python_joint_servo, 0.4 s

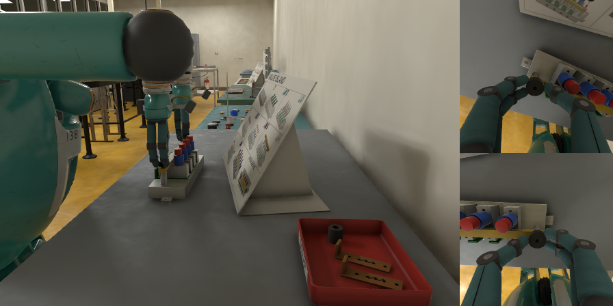R joints 90 46 -70 123 88 -90 -162, 337 -60 93, 1 1 -100, -21 -98 -1, 23, tips 0 -21 146, 12 20 147, -12 20 147. L joints 81 60 -64 116 88 -91 165, 408 159 91, 0 -1 -100, 4 -100 1, 23, tips 0 20 146, 12 -20 147, -12 -21 147. Torso joints 474. Base. Camera 321 -855 317, 21 94 -27, 98 -22 -2
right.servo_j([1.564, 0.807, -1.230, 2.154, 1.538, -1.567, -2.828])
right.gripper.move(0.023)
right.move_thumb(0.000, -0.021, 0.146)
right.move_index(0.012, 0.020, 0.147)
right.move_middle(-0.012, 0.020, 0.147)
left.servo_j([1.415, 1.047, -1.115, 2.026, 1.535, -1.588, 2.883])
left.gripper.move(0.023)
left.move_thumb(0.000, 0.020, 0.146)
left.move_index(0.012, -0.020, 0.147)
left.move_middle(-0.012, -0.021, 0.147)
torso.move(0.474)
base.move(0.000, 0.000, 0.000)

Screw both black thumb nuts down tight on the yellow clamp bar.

right.servo_j([1.550, 0.808, -1.214, 2.154, 1.531, -1.577, -2.202])
right.gripper.move(0.006)
right.move_thumb(0.000, -0.007, 0.141)
right.move_index(0.012, 0.011, 0.144)
right.move_middle(-0.012, 0.010, 0.144)
left.servo_j([1.414, 1.047, -1.112, 2.036, 1.529, -1.591, 2.254])
left.gripper.move(0.005)
left.move_thumb(0.000, 0.007, 0.140)
left.move_index(0.012, -0.010, 0.143)
left.move_middle(-0.012, -0.010, 0.143)
